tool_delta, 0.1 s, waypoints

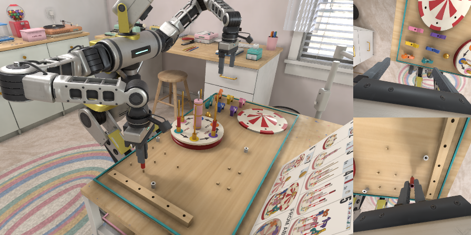R -101 457 559, 0 100 0, -26 0 -97, 12. L 231 342 1063, 0 100 0, -56 0 -83, 110. Base. Camera 527, 0 50 87, 100 0 0

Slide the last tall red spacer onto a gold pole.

R503491444500499500497 L500500499 B500500500
